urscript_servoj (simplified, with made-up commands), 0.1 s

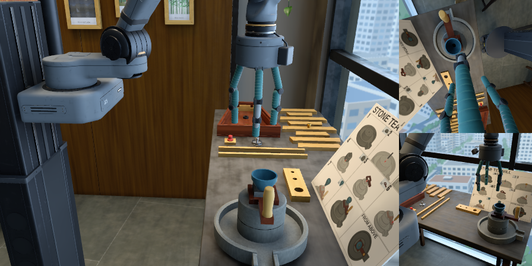R joints -4 29 26 98 -18 66 18, 552 -148 268, 0 0 -100, -88 -48 0, 90. Torso joints 824. Base. Camera 480 -914 545, -7 93 -37, 100 7 0
servoj([-0.0642, 0.5025, 0.4545, 1.7043, -0.3168, 1.1545, 0.3189])
rq_move(75)
set_torso([0.824])
set_base([0.000, 0.000, 0.0000])

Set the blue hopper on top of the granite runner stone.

halt
